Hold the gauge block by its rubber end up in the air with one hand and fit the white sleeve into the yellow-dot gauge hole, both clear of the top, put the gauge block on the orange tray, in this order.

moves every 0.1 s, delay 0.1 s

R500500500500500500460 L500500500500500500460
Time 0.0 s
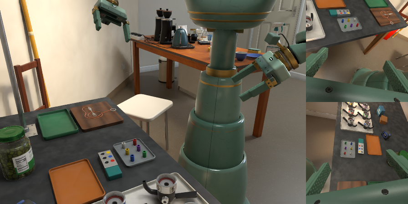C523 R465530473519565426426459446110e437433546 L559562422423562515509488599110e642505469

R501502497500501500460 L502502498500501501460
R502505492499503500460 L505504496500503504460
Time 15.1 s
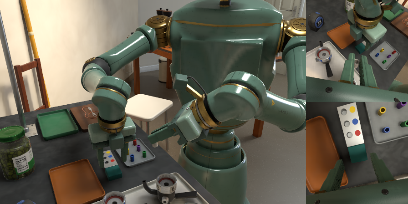C523 R470608395492598518591500542053e451558453 L498575373426559531538499593011e595567395

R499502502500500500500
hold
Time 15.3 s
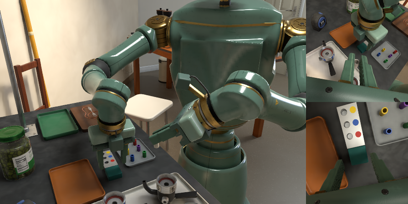C523 R469609395492598518591500542053e450558454 L498574373425559530537500593011e595566394

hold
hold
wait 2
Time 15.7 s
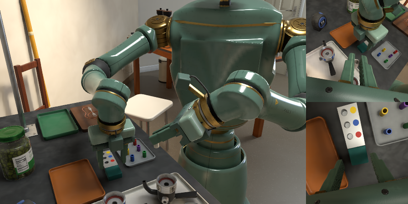C523 R469608395492598518591500542053e450558454 L498574373425559530537500593011e595566394

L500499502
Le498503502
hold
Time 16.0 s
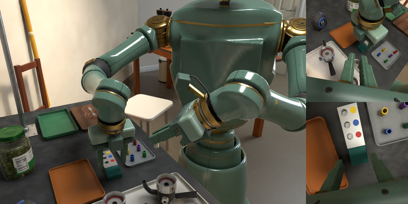C523 R469608395492598518591500542053e450558454 L498574373425559530537500593011e595567395

hold
hold
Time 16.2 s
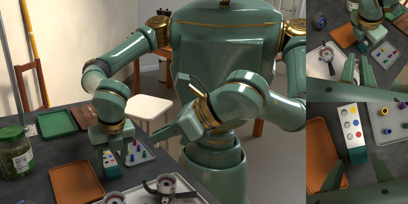C523 R469608395492598518591500542053e450558454 L498574373425559530537500593011e595567395

R500506504
R500513507
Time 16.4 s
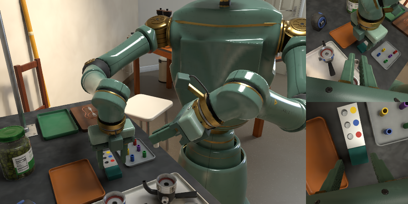C523 R469608395492598518591500542053e450558454 L498574373425559530537500593011e595567395

R499517507500500501500
R500517504
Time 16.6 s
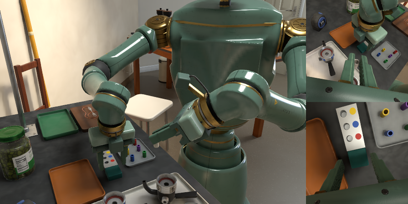C523 R469612397492598518591500541053e450561456 L498574373425559530537500593011e595567395

R501515502
R501511501
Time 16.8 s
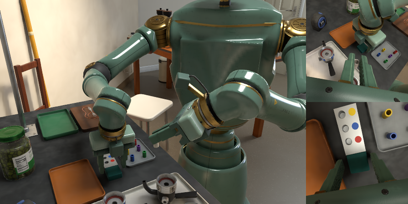C523 R469616398491598518591500541053e451563456 L498574373425559530537500593011e595567395

R500506500
hold
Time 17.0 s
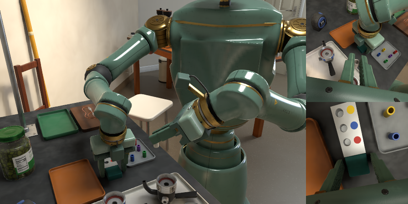C523 R469618398491598518591500541053e451564456 L498574373425559530537500593011e595567395

hold
hold
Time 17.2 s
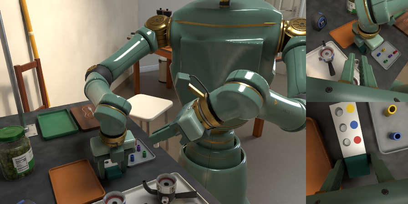C523 R469618398491598518591500541053e451564456 L498574373425559530537500593011e595567395

R500499501499500500460
R500499501499500500460
R500499501500500500460
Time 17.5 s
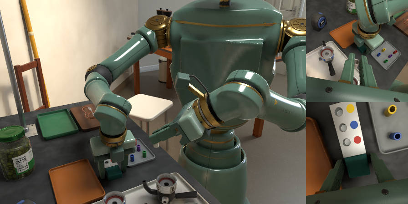C523 R469618398491598517591501541040e451564457 L498574373425559530537500593011e595567395

R501499500500500500490
R501495500500500500490
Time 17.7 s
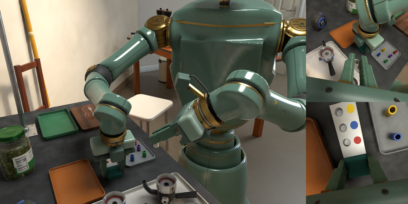C523 R469618398491598518591500541040e451564457 L498574373425559530537500593011e595567395

R501488500500500500490
R500476501500498500500e496489498
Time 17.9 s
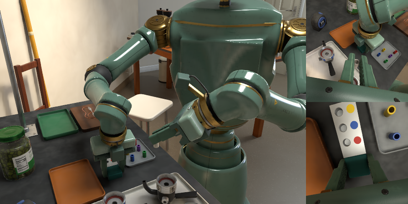C523 R469616398492598517591501541040e450563456 L498574373425559530537500593011e595567395

R500463501500496500500
R500458501501490500500
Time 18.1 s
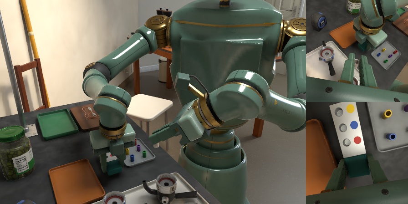C523 R469609398491598517590501544040e449559456 L498574373425559530537500593011e595567395

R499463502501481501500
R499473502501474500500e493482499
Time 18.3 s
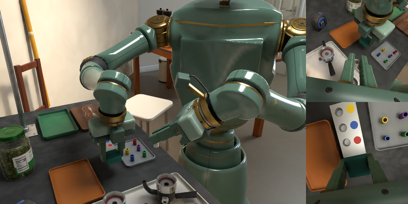C523 R469601398489598516583501555040e447554455 L498574373425559530537500593011e595567395

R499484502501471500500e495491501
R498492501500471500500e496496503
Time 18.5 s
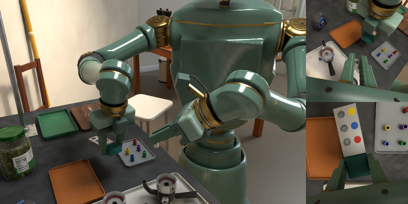C523 R468597398486598513570500572040e446552456 L498574373425559530537500593011e595567395

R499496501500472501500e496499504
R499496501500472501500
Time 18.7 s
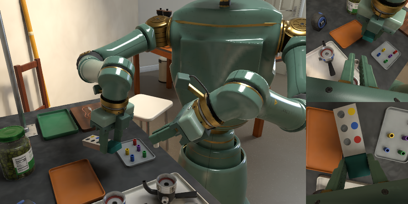C523 R468597398483598510553501585040e445552457 L498574373425559530537500593011e595567395

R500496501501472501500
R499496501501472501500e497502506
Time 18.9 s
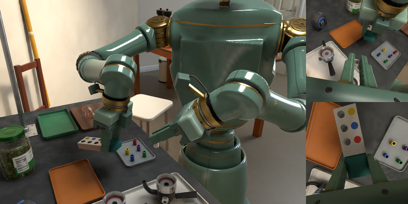C523 R468596398481598506534500594040e445553458 L498574373425559530537500593011e595567395

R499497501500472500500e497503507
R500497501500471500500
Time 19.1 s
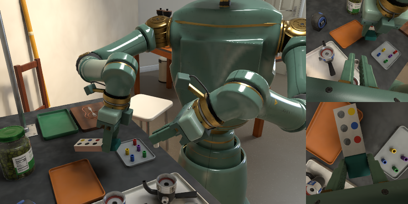C523 R468596398480598503519500598040e444553458 L498574373425559530537500593011e595567395

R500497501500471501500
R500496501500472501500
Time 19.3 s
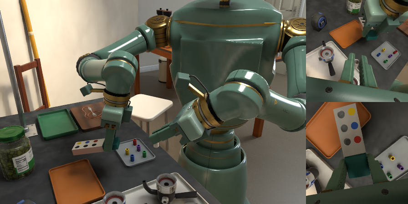C523 R468595398481598498491500600040e444556461 L498574373425559530537500593011e595567395

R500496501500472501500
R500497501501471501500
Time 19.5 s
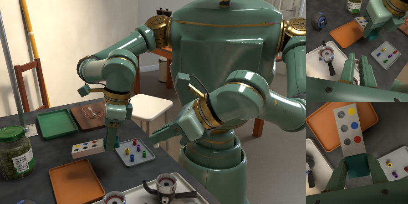C523 R468595398481598494471500596040e443558462 L498574373425559530537500593011e595567395

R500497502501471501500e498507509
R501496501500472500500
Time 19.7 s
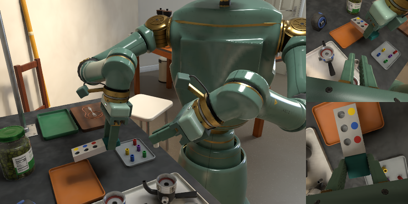C523 R467594399483598491451500587040e443560464 L498574373425559530537500593011e595567395

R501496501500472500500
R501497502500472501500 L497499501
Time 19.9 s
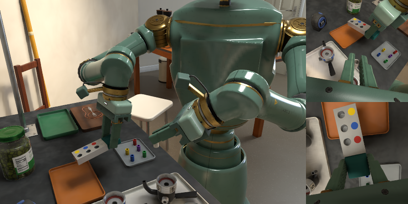C523 R468594399486598487434500575040e443562466 L498574373425559530537500593011e595567395

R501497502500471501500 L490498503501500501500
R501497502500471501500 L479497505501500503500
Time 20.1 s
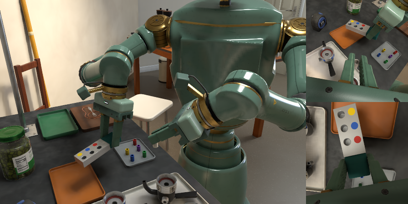C523 R468593399488598484419500559040e443564467 L496574373425559530537499593011e593566395

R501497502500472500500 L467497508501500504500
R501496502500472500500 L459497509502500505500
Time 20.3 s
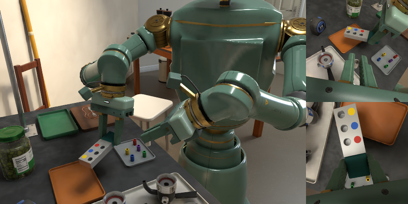C523 R468593399492598483409500541040e444566469 L489574375424556531538500593011e588565397

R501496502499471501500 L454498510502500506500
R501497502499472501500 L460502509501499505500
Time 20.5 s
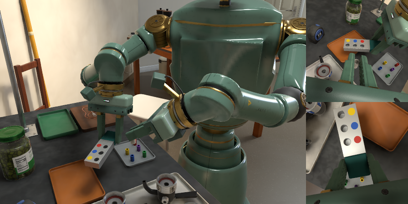C523 R468592399495598481403500526040e444567469 L482573376422554533538499592011e584563398

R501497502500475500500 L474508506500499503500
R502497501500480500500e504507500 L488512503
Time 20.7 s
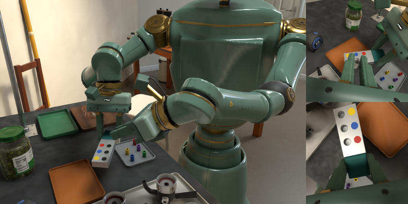C523 R468592400500598480400500501040e444569471 L473575378421551533538500592011e575560402

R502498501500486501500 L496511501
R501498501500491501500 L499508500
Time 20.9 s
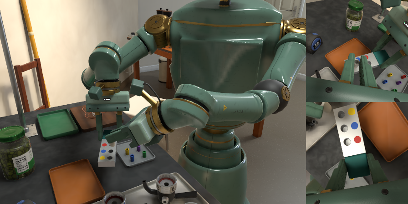C523 R469592400502598481400500490040e445570471 L472578378420551533538500593011e574560403

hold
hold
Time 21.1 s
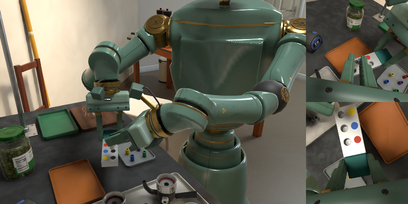C523 R468592400502598481401500487040e445570471 L472579378420551533538500593011e574560403

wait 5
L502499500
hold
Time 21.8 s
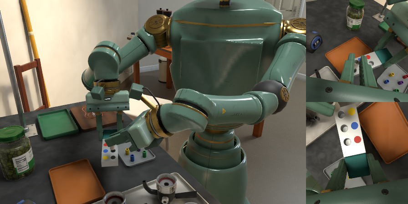C523 R468592400502598481401500487040e445570471 L472579378420551533538500593011e574561403

hold
hold
